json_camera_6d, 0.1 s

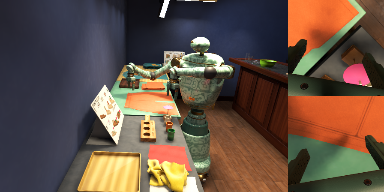R -132 -85 1944, -2 93 36, 48 33 -81, 96. L 230 3 1599, -6 94 33, 48 32 -81, 96. Base. Camera 691, 4 -94 -33
{"right": {"position": [-0.132, -0.085, 1.944], "rotation": [0.876, -0.156, 0.457, 0.482, 0.329, -0.812], "gripper": 0.096}, "left": {"position": [0.230, 0.003, 1.599], "rotation": [0.873, -0.110, 0.474, 0.483, 0.322, -0.814], "gripper": 0.096}, "base": [0.000, 0.000, 0.000]}

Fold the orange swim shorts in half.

{"right": {"position": [-0.132, -0.064, 1.908], "rotation": [0.911, -0.055, 0.409, 0.402, 0.350, -0.846], "gripper": 0.090}, "left": {"position": [0.239, 0.016, 1.606], "rotation": [0.918, -0.061, 0.392, 0.389, 0.334, -0.859], "gripper": 0.090}, "base": [0.000, 0.000, 0.000]}
